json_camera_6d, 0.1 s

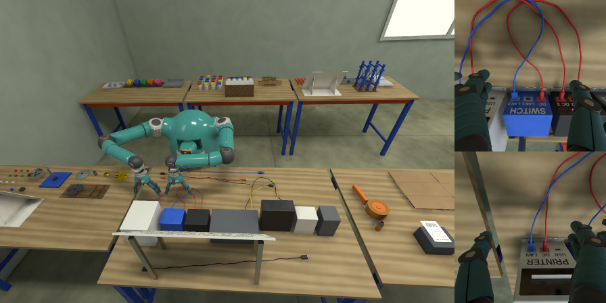R -488 246 1306, 4 80 59, 100 -1 -5, 126, tips 0 -74 146, 12 73 147, -12 72 147. L -292 244 1294, 4 81 59, 99 3 -10, 126, tips 0 76 145, 12 -73 147, -12 -73 147. Base. Camera 1966, -4 -78 -63
{"right": {"position": [-0.488, 0.246, 1.306], "rotation": [0.032, -0.595, 0.803, 0.999, -0.009, -0.046], "gripper": 0.126, "thumb": [0.000, -0.074, 0.146], "index": [0.012, 0.073, 0.147], "middle": [-0.012, 0.072, 0.147]}, "left": {"position": [-0.292, 0.244, 1.294], "rotation": [0.104, -0.586, 0.804, 0.994, 0.032, -0.105], "gripper": 0.126, "thumb": [0.000, 0.076, 0.145], "index": [0.012, -0.073, 0.147], "middle": [-0.012, -0.073, 0.147]}, "base": [0.000, 0.000, 0.000]}

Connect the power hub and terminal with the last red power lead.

{"right": {"position": [-0.488, 0.246, 1.307], "rotation": [0.036, -0.595, 0.803, 0.999, -0.007, -0.050], "gripper": 0.126, "thumb": [0.000, -0.073, 0.146], "index": [0.012, 0.071, 0.147], "middle": [-0.012, 0.071, 0.147]}, "left": {"position": [-0.291, 0.244, 1.295], "rotation": [0.099, -0.586, 0.804, 0.994, 0.029, -0.102], "gripper": 0.126, "thumb": [0.000, 0.073, 0.145], "index": [0.012, -0.072, 0.146], "middle": [-0.012, -0.072, 0.147]}, "base": [0.000, 0.000, 0.000]}
